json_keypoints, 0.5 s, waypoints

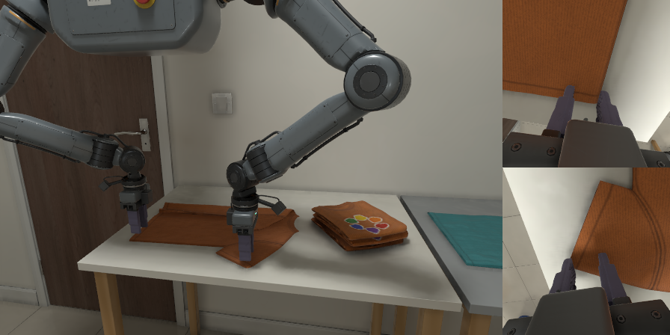R 40 -204 33, 0 0 -100, 100 4 0, 34. L 119 146 41, 0 0 -100, -100 -5 0, 33. Base. Camera -704 -383 467, 94 20 -26, 21 -98 -2
{"right": {"points": [40.7, -203.8, 153.0, 13.5, -205.1, 33.0, 67.2, -202.8, 32.9]}, "left": {"points": [119.6, 145.7, 160.7, 93.0, 144.7, 40.7, 145.7, 147.1, 40.6]}, "base": [0.0, 0.0, 0.000]}

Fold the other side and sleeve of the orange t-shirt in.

{"right": {"points": [41.0, -203.9, 135.5, 13.9, -205.0, 15.6, 67.6, -202.6, 15.5]}, "left": {"points": [118.8, 145.7, 136.7, 92.2, 144.8, 16.7, 144.9, 147.3, 16.6]}, "base": [-0.1, 0.0, 0.000]}
